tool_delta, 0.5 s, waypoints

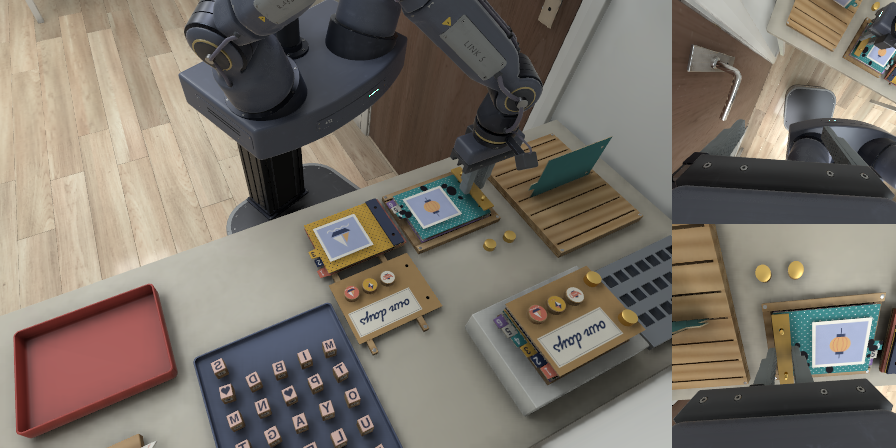R 262 618 547, 0 100 0, -91 0 -42, 21. L 301 312 882, 0 100 0, -70 0 -71, 110. Base. Camera 668, 0 81 59, 100 -1 0

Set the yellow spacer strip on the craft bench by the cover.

R534527472500500500492 L500500500500500500500 B500500500
